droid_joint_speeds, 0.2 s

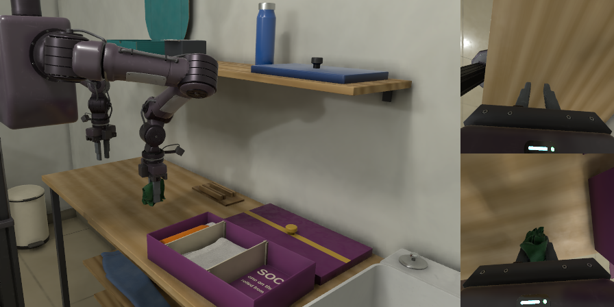R joints 83 33 -117 114 -63 -18 -3, 348 -111 96, 1 0 -100, -17 -99 -1, 23. L joints 92 72 -122 113 -62 -11 53, 370 333 120, 0 0 -100, 97 24 0, 26. Torso joints 844. Base. Camera -269 -1209 607, 62 73 -28, 77 -64 2

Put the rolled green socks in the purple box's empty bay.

[0.41, 0.72, 0.08, 0.55, -0.23, 0.21, -0.29, 0.83, 0.00, 0.00, 0.00, 0.01, -0.01, 0.00, 0.01, 0.76, -0.001, 0.000, 0.000, 0.00]
